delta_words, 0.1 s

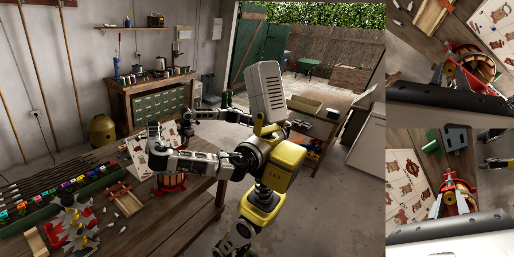R -9 719 1062, 0 100 0, 69 0 -72, 28. L -171 720 890, 0 100 0, 28 0 96, 27. Base. Camera 1743, 3 50 87, 100 -6 0

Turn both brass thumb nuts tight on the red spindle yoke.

R away 1 open 15 L cw 1 close 27 B500500500
